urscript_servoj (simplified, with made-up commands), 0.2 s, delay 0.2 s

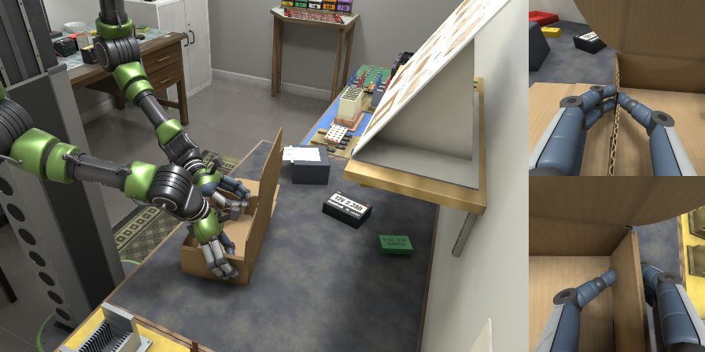R joints -17 -2 80 21 -51 71, 537 -114 35, 60 -22 -77, 14 -92 37, 4, tips 0 -8 141, 12 15 145, -12 11 144. L joints -21 -18 77 135 -18 -34, 470 98 51, 90 13 -41, 15 -99 0, 0, tips 0 7 145, 12 -7 146, -12 -7 147. Torso joints 792. Base. Camera 814 -631 691, -30 77 -57, 92 39 3
right: servoj([-0.3006, -0.0372, 1.4042, 0.3734, -0.8913, 1.2354])
right: rq_move(247)
right: set_thumb([0.000, -0.008, 0.141])
right: set_index([0.012, 0.015, 0.145])
right: set_middle([-0.012, 0.011, 0.144])
left: servoj([-0.3750, -0.3177, 1.3487, 2.3622, -0.3058, -0.5872])
left: rq_move(255)
left: set_thumb([0.000, 0.007, 0.145])
left: set_index([0.012, -0.007, 0.146])
left: set_middle([-0.012, -0.007, 0.147])
set_torso([0.792])
set_base([0.000, 0.000, 0.0000])

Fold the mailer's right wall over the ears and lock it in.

right: servoj([-0.1437, -0.0451, 1.3736, 0.7559, -0.9500, 0.9509])
right: rq_move(255)
right: set_thumb([0.000, -0.007, 0.141])
right: set_index([0.012, 0.006, 0.142])
right: set_middle([-0.012, 0.007, 0.143])
left: servoj([-0.3679, -0.3055, 1.3145, 2.4386, -0.3181, -0.6686])
left: rq_move(254)
left: set_thumb([0.000, -0.015, 0.132])
left: set_index([0.012, 0.010, 0.138])
left: set_middle([-0.012, 0.013, 0.137])
set_torso([0.791])
set_base([0.000, 0.000, -0.0002])
